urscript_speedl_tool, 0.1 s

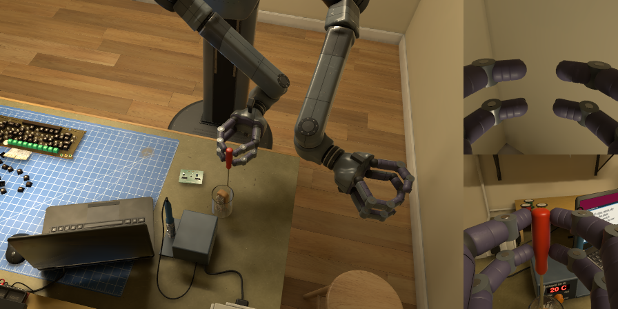R 43 919 709, -41 0 -91, -91 0 41, 16, tips 22 -17 175, 22 18 175, -22 17 175, -22 -18 175. L 439 795 487, 74 -2 -67, 67 -1 74, 27, tips 22 23 156, 22 -23 156, -22 -23 156, -22 23 156. Camera 1188, 4 79 61, 100 -5 0

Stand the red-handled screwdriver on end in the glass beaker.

speedl(in_tool([-0.064, 0.000, 0.002, 0.00, 0.00, 0.00]), a=5) # right
rq_move(254) # right
set_thumb([0.000, 0.000, 0.000]) # right
set_index([0.000, 0.000, 0.000]) # right
set_middle([0.000, 0.000, 0.000]) # right
set_ring([0.000, 0.000, 0.000]) # right
speedl(in_tool([0.000, 0.000, 0.000, 0.00, 0.00, 0.00]), a=5) # left
rq_move(211) # left
set_thumb([0.000, 0.000, 0.000]) # left
set_index([0.000, 0.000, 0.000]) # left
set_middle([0.000, 0.000, 0.000]) # left
set_ring([0.000, 0.000, 0.000]) # left
